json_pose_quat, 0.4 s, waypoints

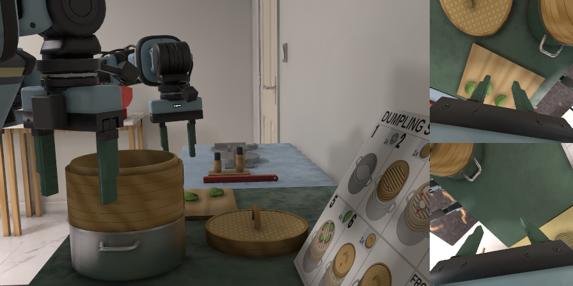R 497 -251 197, 0 1 -100, 96 -29 0, 81. L 486 257 149, 4 1 -100, -91 -41 -4, 47. Base. Camera 760 -767 335, -18 97 -15, 98 18 -2
{"right": {"position": [0.497, -0.251, 0.197], "rotation": [0.005, -0.802, -0.597, -0.003], "gripper": 0.081}, "left": {"position": [0.486, 0.257, 0.149], "rotation": [0.016, -0.841, 0.541, -0.015], "gripper": 0.047}, "base": [0.000, 0.000, 0.000]}

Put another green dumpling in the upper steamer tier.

{"right": {"position": [0.497, -0.251, 0.196], "rotation": [0.004, -0.802, -0.597, -0.002]}, "left": {"position": [0.484, 0.333, 0.089], "rotation": [0.004, -0.861, 0.509, -0.005]}}
